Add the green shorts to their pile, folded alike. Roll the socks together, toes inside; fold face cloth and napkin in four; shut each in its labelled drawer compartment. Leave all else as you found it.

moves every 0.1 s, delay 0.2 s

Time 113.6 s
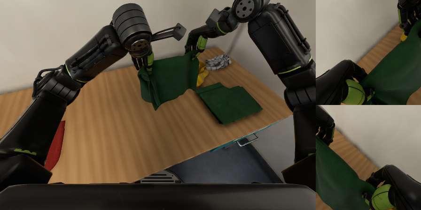C554 R535568362492600496443499582003t518543622i522561626m505560625r487555622l473556609e602557301 L493570347508600503511502401004t516460623i520441626m503442625r487446623l472446609e426562313 E500554

hold
L499498498
hold
hold
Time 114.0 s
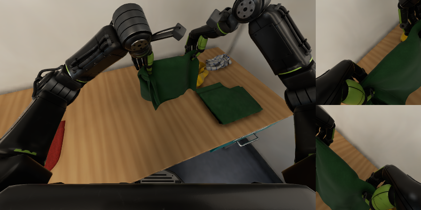C554 R535568362491600497443497582003t518543622i522561626m505560625r487555622l473556609e603558301 L493570347508600503511502401004t516460623i520441625m503442625r487446623l472446609e426562313 E500554

hold
hold
hold
hold
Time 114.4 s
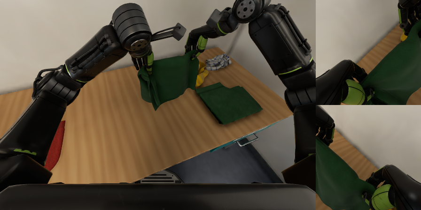C554 R535568362491600497443497582003t518543622i522561626m505560625r487555622l473556609e603558301 L493570347508600503511502401004t516460623i520441626m503442625r487446623l472446609e426562313 E500554

hold
hold
hold
hold
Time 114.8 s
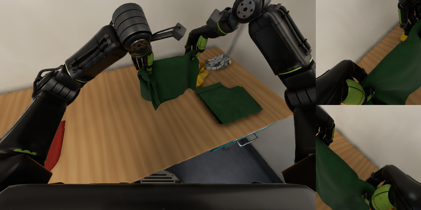C554 R535568362491600497443497582003t518543622i522561626m505560625r487555622l473556609e603558301 L493570347508600503511502401004t516460623i520441626m503442625r487446623l472446609e426562313 E500554

hold
hold
hold
hold
